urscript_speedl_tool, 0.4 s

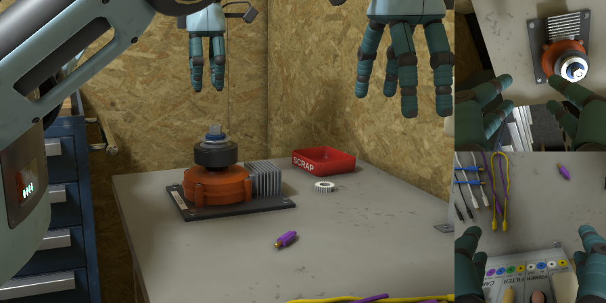R 192 96 591, 0 100 0, -13 0 99, 112, tips 19 -66 131, 19 66 131, -19 66 131, -19 -66 131. L -38 121 932, 0 100 0, 13 0 -99, 41, tips 19 29 131, 19 -29 131, -19 -29 131, -19 29 131. Base. Camera 313, 0 26 97, 100 2 0

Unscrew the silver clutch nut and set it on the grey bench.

speedl(in_tool([0.004, -0.002, -0.002, 0.00, -0.01, 0.00]), a=5) # right
rq_move(0) # right
set_thumb([0.000, 0.000, 0.000]) # right
set_index([0.000, 0.000, 0.000]) # right
set_middle([0.000, 0.000, 0.000]) # right
set_ring([0.000, 0.000, 0.000]) # right
speedl(in_tool([-0.004, 0.002, -0.002, 0.00, 0.00, 0.00]), a=5) # left
rq_move(161) # left
set_thumb([0.000, 0.000, 0.000]) # left
set_index([0.000, 0.000, 0.000]) # left
set_middle([0.000, 0.000, 0.000]) # left
set_ring([0.000, 0.000, 0.000]) # left
set_base([0.031, 0.018, -0.044])
